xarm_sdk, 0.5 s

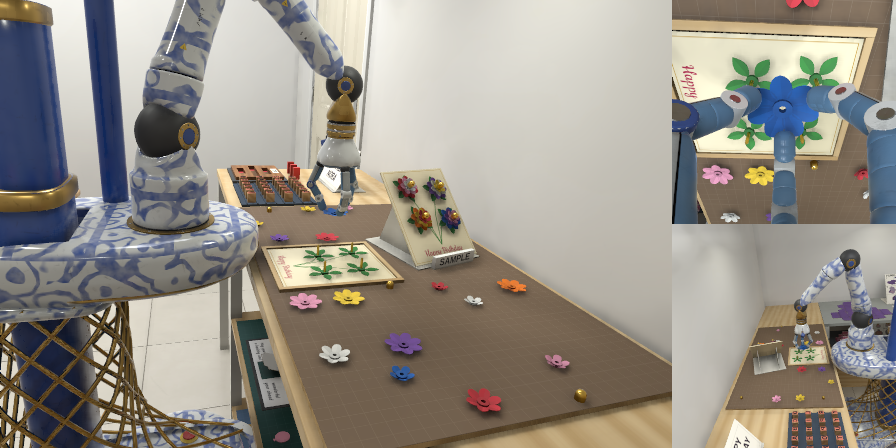R 394 19 122, 0 1 -100, 90 -44 0, 37, tips 0 -27 146, 23 14 147, -22 13 147. Base. Camera 108 -894 402, 29 90 -32, 96 -28 7
arm.set_servo_cartesian([394.3, 18.7, 121.8, -179.9, -0.5, 63.7])
arm.set_gripper_position(224)
arm.move_thumb(0.0, -27.3, 146.5)
arm.move_index(23.3, 13.9, 146.7)
arm.move_middle(-22.0, 13.3, 146.9)
base.move(0.0, 0.0, 0.0)

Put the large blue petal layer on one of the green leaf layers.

arm.set_servo_cartesian([355.6, -78.7, 106.5, -179.7, 0.1, 62.2])
arm.set_gripper_position(138)
arm.move_thumb(0.0, -22.9, 145.0)
arm.move_index(17.5, 10.4, 144.7)
arm.move_middle(-15.9, 9.5, 144.4)
base.move(0.2, 0.1, 0.0)
